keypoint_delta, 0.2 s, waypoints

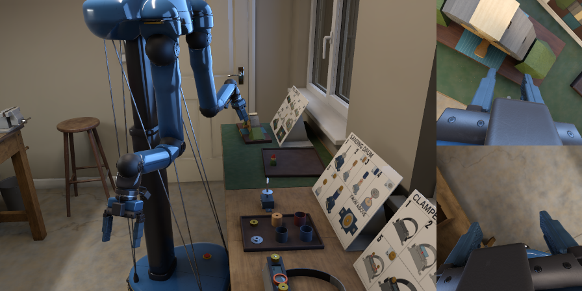R -311 638 874, -14 91 -40, -95 0 33, 94. L 133 640 2053, 35 93 4, 44 -13 -89, 42. Base. Camera 765, -1 37 93, 100 3 0

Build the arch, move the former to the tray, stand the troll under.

R499500500503500502503501500 L489520545486506494518494506 B500500500
